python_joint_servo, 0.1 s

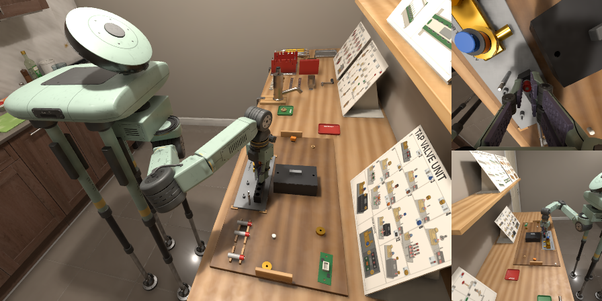R joints 68 105 -72 125 -68 95 0, 590 -10 72, 0 0 -100, 87 -49 0, 12. Torso joints 611. Base. Camera 723 -694 727, -28 75 -60, 96 26 -12
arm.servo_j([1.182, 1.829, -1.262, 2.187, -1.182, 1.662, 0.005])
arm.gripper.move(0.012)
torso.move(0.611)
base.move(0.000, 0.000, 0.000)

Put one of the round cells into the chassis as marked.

arm.gripper.move(0.027)
